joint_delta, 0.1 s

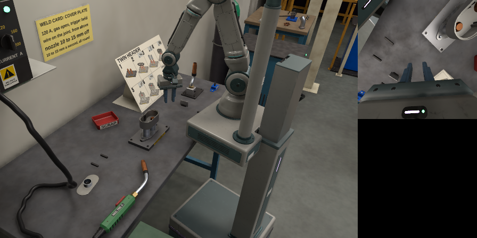R joints -23 16 0 141 0 24 54, 348 125 118, 0 0 -100, 51 86 0, 27. Torso joints 601. Base. Camera -457 1079 892, 50 -64 -58, -77 -64 5

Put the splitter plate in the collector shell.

R578508518514485478359500 B500500500
